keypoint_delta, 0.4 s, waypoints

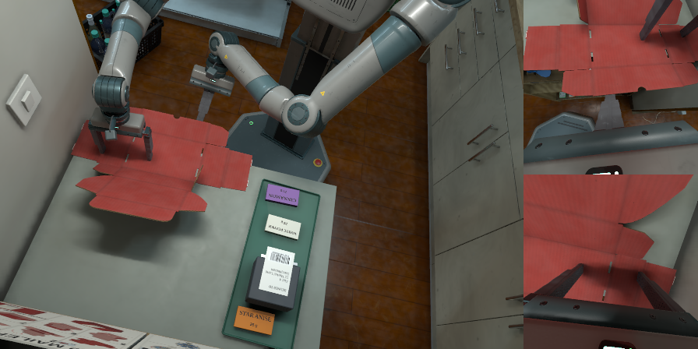R -250 1044 552, -1 100 -10, -100 0 10, 128. L -41 1053 696, -23 86 -46, -97 -18 15, 0. Base. Camera 1909, 14 89 43, 99 -15 0

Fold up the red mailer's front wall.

R501515503500501503500500504 L492457462501500499501500500 B500500500
